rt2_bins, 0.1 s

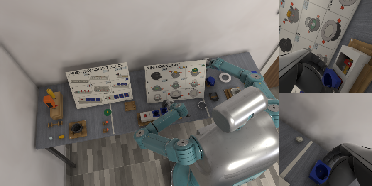R 678 -287 24, 4 15 -99, 96 -28 0, 67, tips 15 6 124, 21 88 125, 4 88 125. L 438 151 81, 8 43 -90, -96 28 5, 44, tips 15 -15 125, 21 -74 125, 4 -74 125. Base. Camera -141 499 1498, 47 -14 -87, -36 -93 -4

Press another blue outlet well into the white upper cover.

0 128 128 128 128 128 128 77 128 128 128 128 128 128 128 128 128 128 128 127 128 128 128 178 127 128 128 128 128 128 128 128 128 128 128 128
